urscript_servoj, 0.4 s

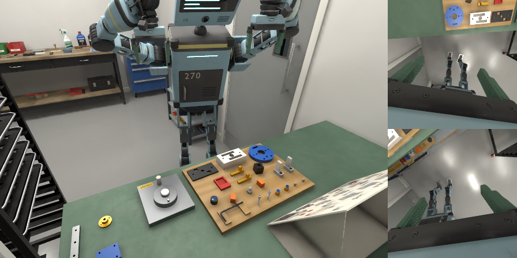R joints 138 47 -84 98 117 -115 58, 411 -257 409, 0 0 -100, 0 -100 0, 110. L joints 140 25 -88 70 -65 114 -129, 489 170 447, 0 0 -100, 0 -100 0, 110. Torso joints 481. Base. Camera 1269 -221 603, -84 13 -53, 15 99 0
servoj([2.4018, 0.8207, -1.4635, 1.7071, 2.0498, -2.0021, 1.0146]) # right
rq_move(0) # right
servoj([2.4348, 0.4407, -1.5395, 1.2266, -1.1381, 1.9950, -2.2521]) # left
rq_move(0) # left
set_torso([0.481])
set_base([0.000, 0.000, 0.0000])

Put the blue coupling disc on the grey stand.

servoj([2.4029, 0.8213, -1.4631, 1.7076, 2.0496, -2.0028, 1.0144]) # right
servoj([2.4079, 0.4375, -1.5482, 1.2143, -1.1538, 1.9759, -2.2527]) # left
